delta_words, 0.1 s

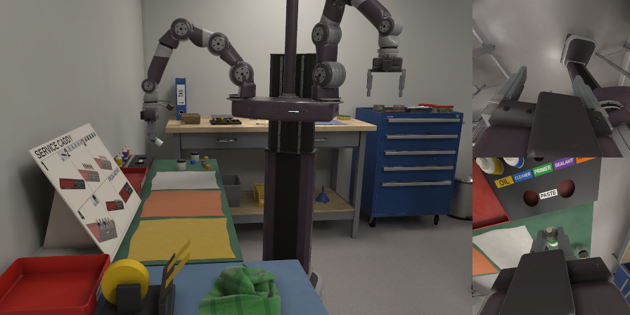R -370 293 1676, 2 100 -1, -6 1 100, 26. L 526 76 1365, 1 100 0, -93 1 36, 94. Base. Camera 431, 0 22 97, 100 -1 0

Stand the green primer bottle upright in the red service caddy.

R left 14 up 6 near 2 ccw 2 tipleft 7 close 8 L right 0 B500500500
